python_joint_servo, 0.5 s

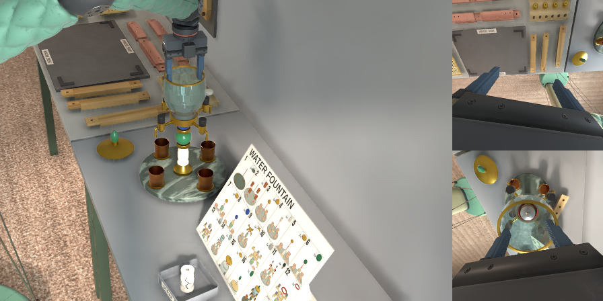R joints 126 13 -125 99 -56 63 144, 733 78 344, 0 0 -100, 97 23 0, 73. L joints -30 87 58 115 100 -116 25, 518 636 477, 0 0 -100, 0 -100 0, 110. Torso joints 720. Base. Camera 631 -1426 1185, 12 80 -58, 99 -11 5
right.servo_j([2.195, 0.226, -2.187, 1.735, -0.978, 1.100, 2.507])
right.gripper.move(0.073)
left.servo_j([-0.518, 1.521, 1.010, 2.002, 1.741, -2.030, 0.434])
left.gripper.move(0.110)
torso.move(0.720)
base.move(0.000, 0.000, 0.000)

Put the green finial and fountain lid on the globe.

right.servo_j([2.195, 0.225, -2.189, 1.734, -0.977, 1.100, 2.513])
right.gripper.move(0.046)
left.servo_j([-0.519, 1.522, 1.010, 2.001, 1.741, -2.029, 0.434])
